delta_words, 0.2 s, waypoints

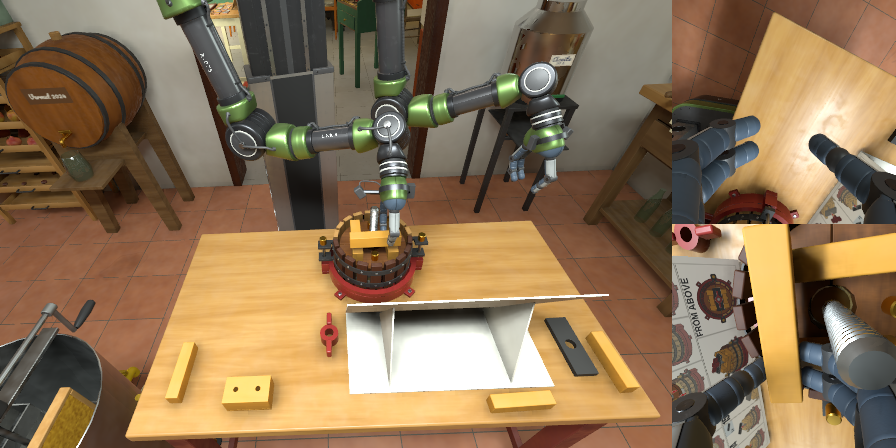R 107 564 556, -1 98 -19, -2 19 98, 20, tips 0 -18 144, 12 19 146, -12 19 146. L 466 517 692, 0 100 0, 36 0 -93, 40, tips 0 29 146, 12 -27 147, -12 -28 147. Base. Camera 730, -2 68 73, 100 3 0

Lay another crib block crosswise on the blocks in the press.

R down 8 tipaway 1 tipleft 1 close 15t500522490i500478489m500477489 L right 0 open 1t500500500i500500500m500500500 B500500500
